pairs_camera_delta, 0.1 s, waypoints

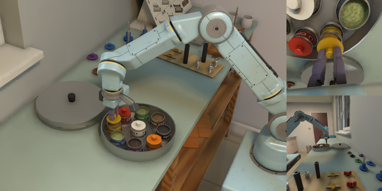R -102 68 1317, -5 80 59, -45 51 -73, 14. Camera 920, 5 -80 -59

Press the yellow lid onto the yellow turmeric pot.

position x=-1 y=+21 z=+16 rotation rx=+0.1 ry=+0.0 rz=-0.1 grip=-14
